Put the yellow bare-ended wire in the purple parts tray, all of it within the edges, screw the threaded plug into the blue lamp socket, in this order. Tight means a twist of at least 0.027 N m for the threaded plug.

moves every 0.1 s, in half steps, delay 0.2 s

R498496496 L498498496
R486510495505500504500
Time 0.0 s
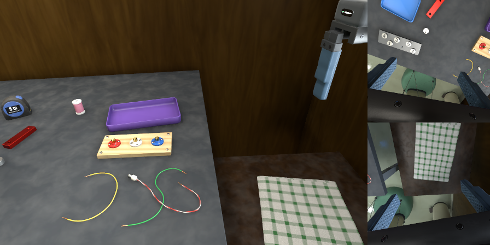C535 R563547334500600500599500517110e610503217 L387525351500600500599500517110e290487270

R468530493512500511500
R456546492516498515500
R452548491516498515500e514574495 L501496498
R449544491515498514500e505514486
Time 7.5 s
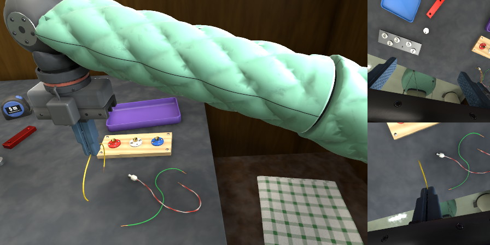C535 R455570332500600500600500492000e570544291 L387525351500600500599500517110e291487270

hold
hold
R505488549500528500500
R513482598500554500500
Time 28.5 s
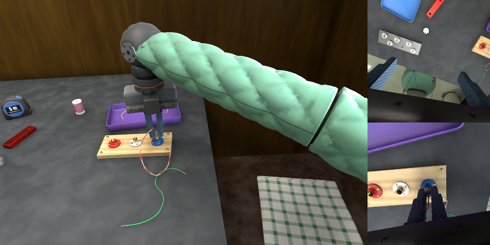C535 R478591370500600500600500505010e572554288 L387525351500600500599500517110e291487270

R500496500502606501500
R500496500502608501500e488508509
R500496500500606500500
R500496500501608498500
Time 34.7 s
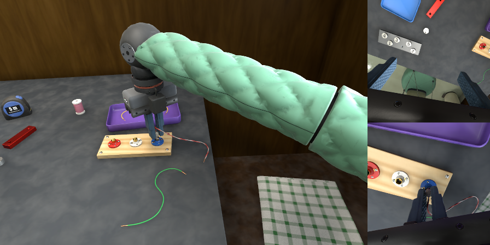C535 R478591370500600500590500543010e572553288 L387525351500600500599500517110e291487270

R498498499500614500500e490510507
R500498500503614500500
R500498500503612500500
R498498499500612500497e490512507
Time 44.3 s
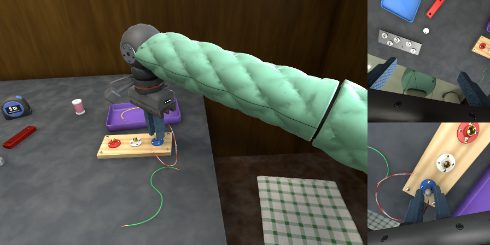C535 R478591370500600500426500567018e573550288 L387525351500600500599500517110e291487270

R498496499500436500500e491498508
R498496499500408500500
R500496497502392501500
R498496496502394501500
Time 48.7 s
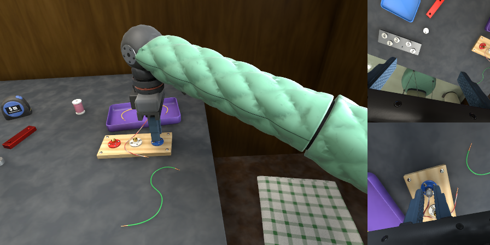C535 R478592370500600500505500400018e571557288 L387525351500600500599500517110e291487270

R498496499500396500500
R498496499500394500500
R500496497500392500500
R500496497500396500500e491496508
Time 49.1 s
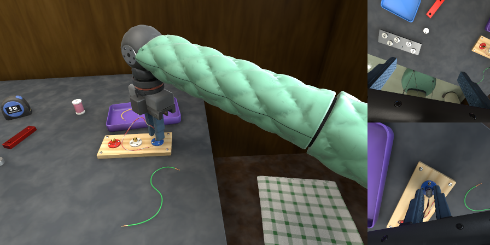C535 R478592370500600500575500434018e572556288 L387525351500600500599500517110e290487270

R498496499500394500500
R498496499501394498500
R498498496501396498500e491498508
R498496496500394500500
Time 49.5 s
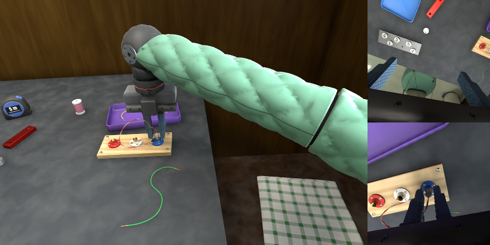C535 R478592370500600500600500506018e572554288 L387525351500600500599500517110e291487270

R498494499500396500500
R498494499500392500500e491496508
R500496497500392500500
R500496497500394500500
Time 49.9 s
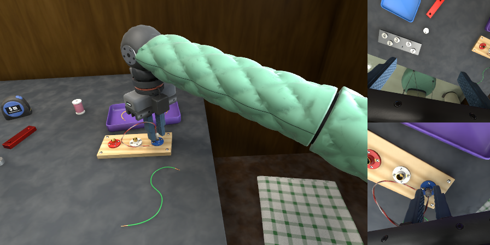C535 R477592370500600500566500575018e572553288 L387525351500600500599500517110e291487270

R500498497500394500500
R498496499501394498500e491498508
R498496499501396498500
R498496499500392500500
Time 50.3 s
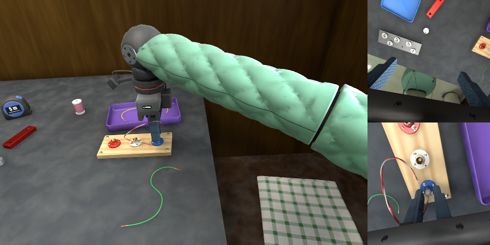C535 R478592370500600500493500600018e572552288 L387525351500600500599500517110e290487270

R500496497500394500500e491498508
R500496497500394500500
R497496498500394500500
R497498498500392500500e492500507
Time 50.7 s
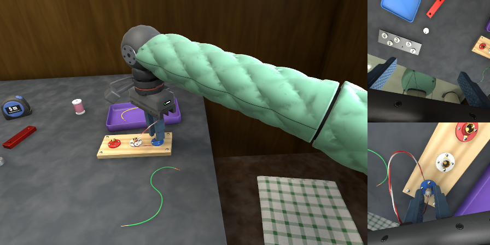C535 R478592370500600500425500566018e573551288 L387525351500600500599500517110e291487270

R498496499500402500500
R500494497500438500500
R500496497500476500500
hold
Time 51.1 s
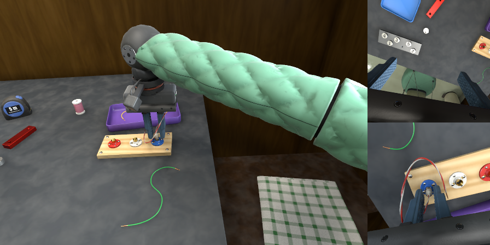C535 R478592370500600500400500498018e573550288 L387525351500600500599500517110e291487270

R498496499500500500491
hold
hold
R500496497503500500497
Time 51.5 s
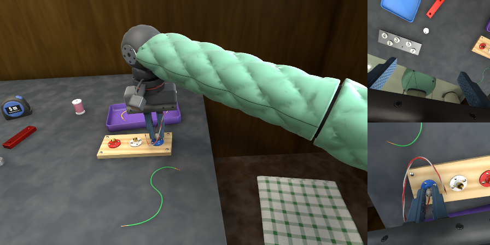C535 R477592370500600500400500493010e573550288 L387525351500600500599500517110e290487270

hold
R500496497500500500500
hold
hold
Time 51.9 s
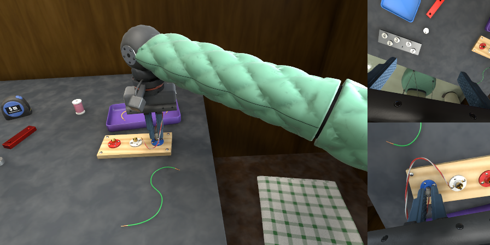C535 R477592370500600501400500493010e573550287 L387525351500600500599500517110e291487270

hold
hold
R500496497500546500500
R500496497500592500500e487508510
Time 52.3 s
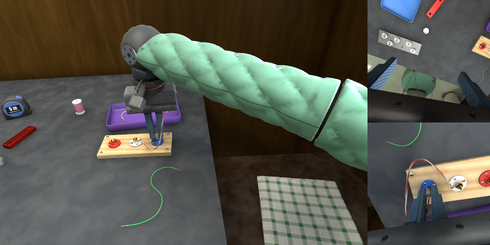C535 R477592370500600500400500493010e573550287 L387525351500600500599500517110e291487270

R500496497500610500500
R500496497500610500500e487508510
R500496497500610500500
R498496499500612500500e487510510
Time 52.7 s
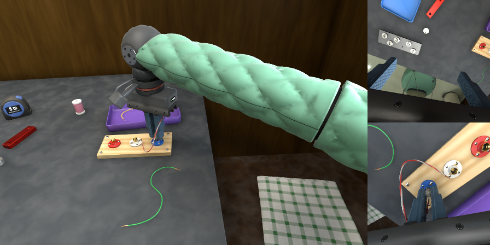C535 R478592370500600501416499554010e573550287 L387525351500600500599500517110e291487270

R498496499500612500500
R498496499500610500500e487508510
R498496499500612500500
R498496499500610500500
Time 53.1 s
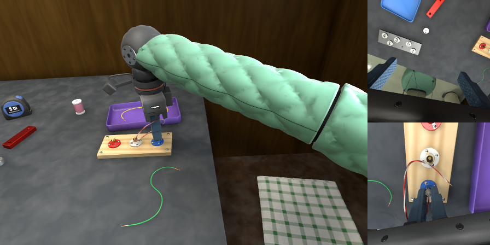C535 R478592370500600500484500599010e573552287 L387525351500600500599500517110e291487270

R498496499500612500500e488510509
R498496499500612500500
R498496499502610501500
R498496499502612501500e494508505
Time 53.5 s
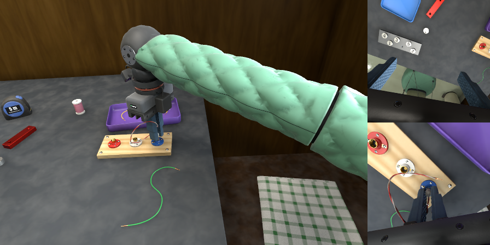C535 R478592370500600500561500579010e572553288 L387525351500600500599500517110e291487270

R499496502500600500500
R499496502500588500500
R499496502502580501500
R500496500503572500500
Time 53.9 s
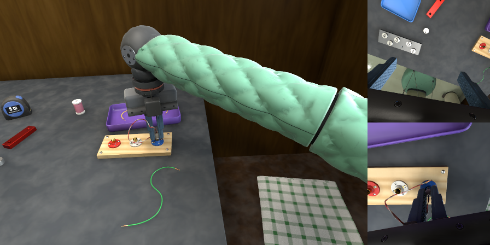C535 R478592370500600499599500513010e572554288 L387525351500600500599500517110e291488270

R500496500501566498500e488506509
R500496500500560500500
R500496500502550501500
R500496500503542500500
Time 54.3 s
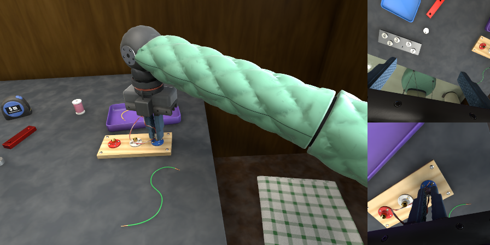C535 R477592370500600499592500462010e572555288 L387525351500600500599500517110e291488270

R500496500501536498500
R498496499500530500500
R498496499500520500500
R498496499500510500500
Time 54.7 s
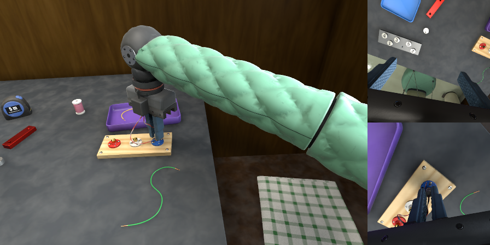C535 R478592370500600500577500436010e572556288 L387525351500600500599500517110e291487270

R498496499501506498500e492500507
R498496499501506498500e492500507
R498496499500506500500e492502507
R498496499500506500500
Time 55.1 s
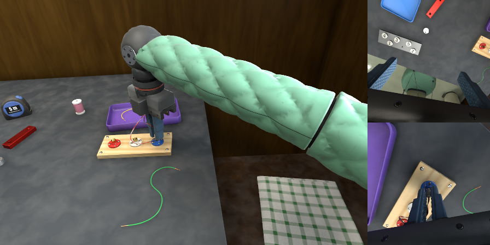C535 R478592370500600500571500430010e572556288 L387525351500600500599500517110e291487270

hold
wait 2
R498496499502500501514
hold
hold
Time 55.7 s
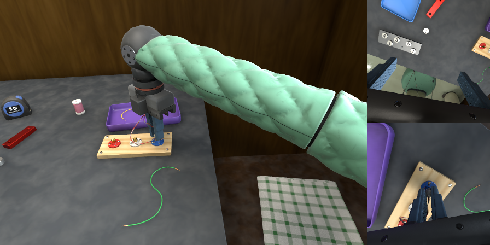C535 R478592370500600500569500428010e572555288 L387525351500600500599500517110e291488270

hold
R498480496
R498452496
R500428497
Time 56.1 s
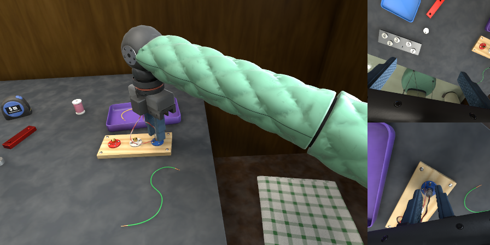C535 R478592370500600500569500428024e572555288 L387525351500600500599500517110e291488270

R500414497
R497414498
R497420498e484466518
R498436499e490456513
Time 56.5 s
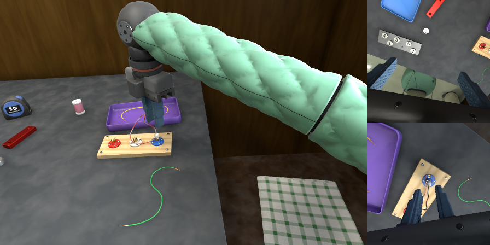C535 R478579370500600500569501428024e571551289 L387525351500600500599500517110e291487270

R500454497e494464508
R500472497e490478510
R498486499
hold
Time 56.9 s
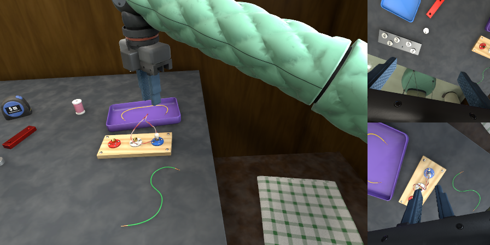C535 R478566370500600500569500428024e571543290 L387525351500600500599500517110e291487270

hold
hold
hold
hold
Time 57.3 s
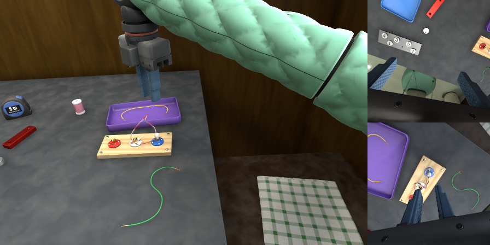C535 R478564370500600500569500428024e571541290 L387525351500600500599500517110e291487270

hold
hold
hold
hold
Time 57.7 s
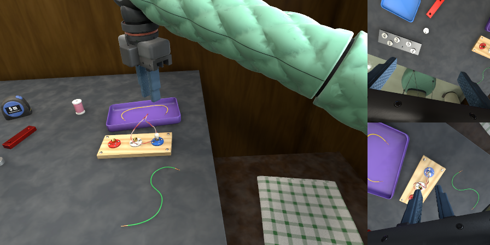C535 R478564370500600500569500428024e571541290 L387525351500600500599500517110e291487270

hold
hold
hold
hold
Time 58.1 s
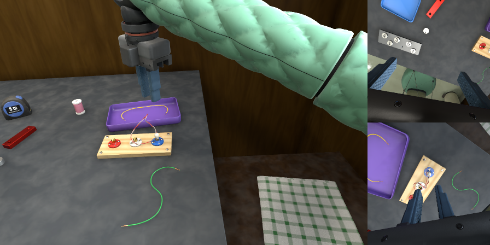C535 R478564370500600500569500428024e571541290 L387525351500600500599500517110e291487270

done
